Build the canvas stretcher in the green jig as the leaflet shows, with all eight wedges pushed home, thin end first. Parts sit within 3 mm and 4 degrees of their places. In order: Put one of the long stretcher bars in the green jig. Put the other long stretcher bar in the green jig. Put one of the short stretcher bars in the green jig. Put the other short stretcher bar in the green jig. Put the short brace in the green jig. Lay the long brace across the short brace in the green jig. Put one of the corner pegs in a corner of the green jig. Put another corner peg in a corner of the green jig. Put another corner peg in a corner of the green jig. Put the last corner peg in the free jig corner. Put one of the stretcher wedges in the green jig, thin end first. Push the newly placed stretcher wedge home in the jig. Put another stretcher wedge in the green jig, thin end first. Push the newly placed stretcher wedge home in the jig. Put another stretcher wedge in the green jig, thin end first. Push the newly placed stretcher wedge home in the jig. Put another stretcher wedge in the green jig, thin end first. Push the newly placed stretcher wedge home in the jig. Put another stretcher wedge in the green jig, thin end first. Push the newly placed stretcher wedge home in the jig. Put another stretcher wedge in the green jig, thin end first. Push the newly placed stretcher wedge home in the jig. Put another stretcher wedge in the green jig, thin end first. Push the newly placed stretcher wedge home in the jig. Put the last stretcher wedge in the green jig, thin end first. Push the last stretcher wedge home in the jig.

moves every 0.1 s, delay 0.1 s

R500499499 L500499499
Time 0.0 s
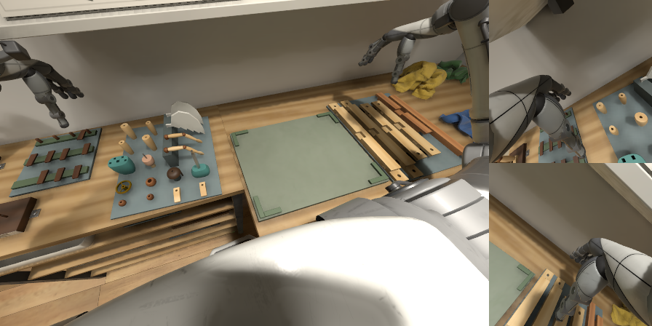C557 R609571383500600500465500594104t509490633i525612635m507613635r489613631e639574294 L386571336500600500535500406104t509510633i525388635m506387635r489387631e351561246 E480557

E510495
E534481
R499498498 L499500498 E567461
E601442
E624428
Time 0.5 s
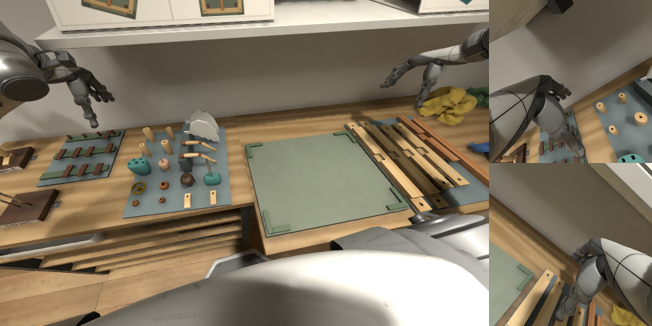C552 R631573363500600500480500598104t509490633i525612635m507613635r489613631e648576270 L404573352500600500520500402104t509510633i525388635m506387635r489387631e356563268 E489552

E633424
E624428
E600443
E564463
hold
